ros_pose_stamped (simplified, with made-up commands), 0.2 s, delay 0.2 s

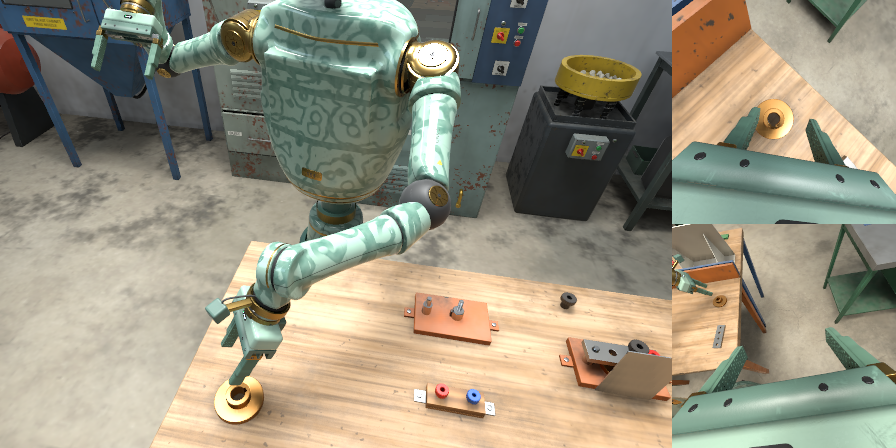R 321 -373 408, 71 19 -68, 33 -94 8, 110. L 652 137 118, 39 -33 -86, -66 -75 -1, 65. Base. Camera 912 454 750, -68 -34 -65, -46 89 2
right_pose: {position: {x: 0.3206, y: -0.3735, z: 0.4083}, orientation: {x: -0.900, y: -0.170, z: -0.401, w: 0.031}}
right_gripper: {position: 0.1100}
left_pose: {position: {x: 0.6518, y: 0.1366, z: 0.1177}, orientation: {x: 0.903, y: -0.341, z: 0.247, w: 0.089}}
left_gripper: {position: 0.0650}
base: {forward: 0.0000, left: 0.0000, turn_left: 0.000}

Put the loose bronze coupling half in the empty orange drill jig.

right_pose: {position: {x: 0.3204, y: -0.3735, z: 0.4084}, orientation: {x: -0.900, y: -0.170, z: -0.401, w: 0.031}}
left_pose: {position: {x: 0.6718, y: 0.1461, z: 0.0613}, orientation: {x: 0.916, y: -0.307, z: 0.244, w: 0.084}}
base: {forward: -0.0001, left: 0.0000, turn_left: 0.000}
